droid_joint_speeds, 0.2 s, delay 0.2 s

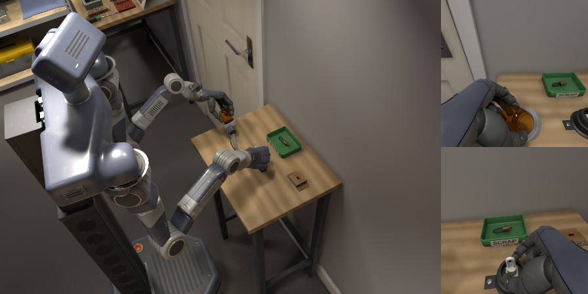R joints 17 10 -41 99 5 -55 56, 512 -3 52, 16 61 -78, 96 -28 -2, 11, tips 16 28 124, 16 63 125, 7 45 63, -10 42 56, -22 42 51. L joints -13 1 27 118 24 -75 22, 466 179 100, 20 -55 -81, -94 -35 0, 33, tips 15 -22 124, 20 -71 126, 4 -69 126, -13 -63 121, -28 -65 109. Torso joints 630. Base. Camera 171 -856 1197, 15 63 -76, 93 -35 -10

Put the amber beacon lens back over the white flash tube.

[-0.06, 0.19, 0.04, 0.28, 0.06, -0.42, 0.09, 0.77, 0.000, 0.000, 0.000, 0.000, -0.006, -0.003, 0.000, -0.005, 0.018, 0.000, 0.000, 0.000, 0.004, -0.007, 0.018, 0.00, 0.00, 0.00, 0.00, 0.00, 0.00, 0.00, 0.81, 0.000, 0.000, 0.000, 0.000, 0.000, 0.000, 0.000, 0.000, 0.000, 0.000, 0.000, 0.000, 0.000, 0.000, 0.000, 0.000, 0.000, 0.000, 0.00]
